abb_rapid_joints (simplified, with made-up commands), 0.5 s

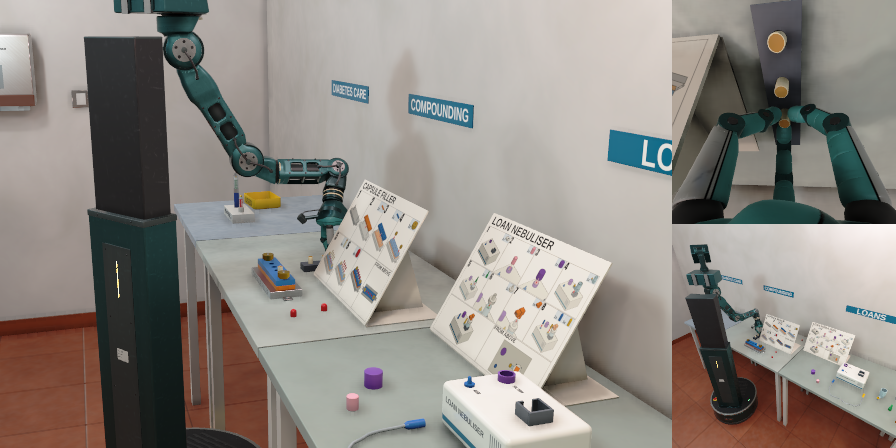R joints 38 22 65 -38 -103 -62, 353 -311 37, 4 -10 -99, 93 37 0, 9, tips 0 -12 152, 12 7 152, -11 6 152. Torso joints 830. Base. Camera -1369 -1661 655, 76 60 -23, 62 -79 0
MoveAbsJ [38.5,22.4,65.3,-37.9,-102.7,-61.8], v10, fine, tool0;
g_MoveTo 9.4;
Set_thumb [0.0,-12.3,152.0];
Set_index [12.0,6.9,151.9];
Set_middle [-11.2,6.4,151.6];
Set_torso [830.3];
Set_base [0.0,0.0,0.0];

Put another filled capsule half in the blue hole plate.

MoveAbsJ [39.3,19.5,80.0,-40.0,-110.1,-70.5], v150, fine, tool0;
g_MoveTo 0.0;
Set_thumb [0.0,-5.3,148.8];
Set_index [2.6,1.3,146.5];
Set_middle [-1.8,0.8,146.2];
Set_base [0.2,0.0,0.0];
